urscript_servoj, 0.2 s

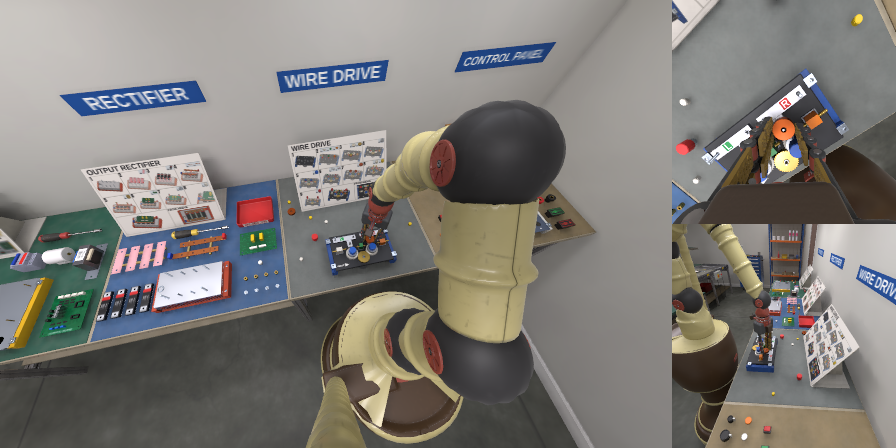R joints 8 -6 41 116 0 28 27, 406 -50 944, 0 0 -100, -58 -81 0, 35. Torso joints 254. Base. Camera 41 176 1730, 50 -12 -86, -23 -97 0
servoj([0.1387, -0.0998, 0.7204, 2.0208, 0.0086, 0.4964, 0.4747])
rq_move(188)
set_torso([0.254])
set_base([0.000, 0.000, 0.0000])

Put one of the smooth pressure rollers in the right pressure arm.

servoj([0.1391, -0.0958, 0.7224, 2.0183, 0.0077, 0.4929, 0.4751])
rq_move(206)
